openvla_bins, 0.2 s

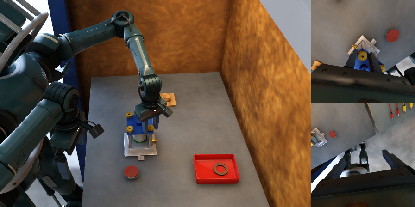R -217 142 956, -2 75 66, -17 65 -74, 110. L -19 93 1368, -2 76 65, -84 34 -42, 34. Base. Camera 1105, 2 -75 -66

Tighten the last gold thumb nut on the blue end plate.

128 128 128 128 128 128 255 128 128 128 128 128 128 79 128 128 128
